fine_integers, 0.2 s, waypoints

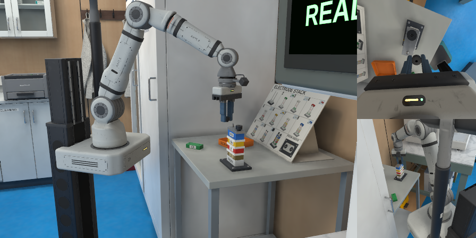R 561 27 183, 0 0 -100, -55 -84 0, 23. Base. Camera 776 -1106 430, -33 92 -21, 94 34 -2
56143,2696,18313,30080,-8984,-57,2322,0,0,0

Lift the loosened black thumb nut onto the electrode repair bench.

53931,1228,17397,27547,-14999,-18,1514,0,4,5
